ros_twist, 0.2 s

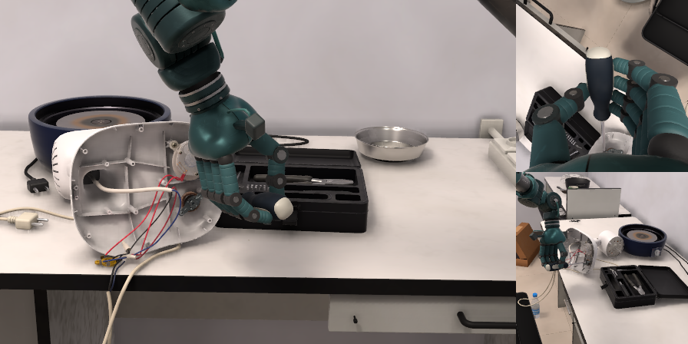R 410 390 130, 3 -45 -89, -52 76 -40, 24, tips 0 -23 145, 35 18 146, 12 19 146, -12 18 146, -35 16 146. Camera -571 403 510, 94 -1 -33, 0 -100 2

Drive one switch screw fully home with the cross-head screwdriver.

twist: {linear: {x: 0.003, y: 0.004, z: -0.001}, angular: {x: 0.00, y: 0.00, z: 0.00}}
gripper: {position: 0.009}
thumb: {thumb_x: 0.000, thumb_y: 0.000, thumb_z: 0.000}
index: {index_x: 0.000, index_y: 0.000, index_z: 0.000}
middle: {middle_x: 0.000, middle_y: 0.000, middle_z: 0.000}
ring: {ring_x: 0.000, ring_y: 0.000, ring_z: 0.000}
little: {little_x: 0.000, little_y: 0.000, little_z: 0.000}
